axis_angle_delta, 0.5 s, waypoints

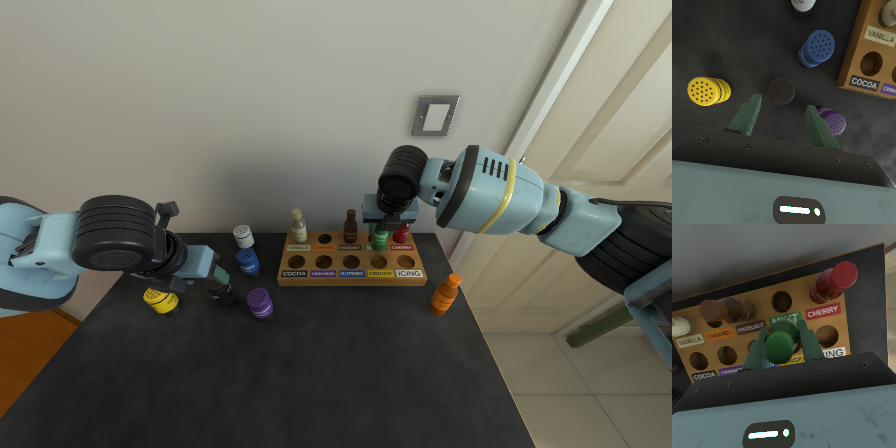R 591 -112 966, 34 0 -94, 0 -100 -1, 37. L 444 263 968, 34 1 -94, 0 -100 -1, 61. Base. Head 0 42. Camera 182 0 1352, 74 0 -67, 0 -100 0

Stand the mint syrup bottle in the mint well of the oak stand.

right position: 4.6 0.0 -0.7; rotation: 0.06 -0.99 -0.10 0.2; gripper: 3.2
left position: 0.0 0.0 -0.1
base: 0.0 0.0 0.0
